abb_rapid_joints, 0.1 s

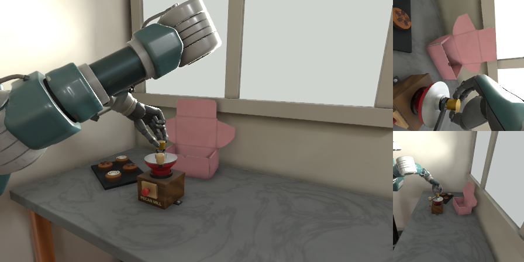R joints 126 35 -119 129 -116 92 -109, 478 -146 196, 9 -60 -80, 99 13 1, 24, tips 15 27 125, 24 66 125, 6 66 125, -10 42 56, -22 42 51. Torso joints 655. Base. Camera -106 -576 398, 87 44 -23, 46 -89 1
MoveAbsJ [126.1,35.2,-119.3,129.2,-115.9,92.4,-109.4], vmax, fine, tool0;
g_MoveTo 23.6;
Set_thumb [15.4,27.3,124.6];
Set_index [24.0,65.9,125.5];
Set_middle [6.0,65.9,125.1];
Set_ring [-9.9,42.4,56.2];
Set_little [-21.9,41.9,50.9];
Set_torso [654.7];
Set_base [0.0,0.0,0.0];

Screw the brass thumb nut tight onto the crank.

MoveAbsJ [125.5,34.8,-119.4,128.8,-115.9,92.9,-108.4], vmax, fine, tool0;
g_MoveTo 8.9;
Set_thumb [16.9,40.2,121.5];
Set_index [22.9,59.8,124.2];
Set_middle [5.8,61.3,123.5];
Set_ring [-10.1,42.6,56.1];
Set_little [-21.4,41.7,51.3];
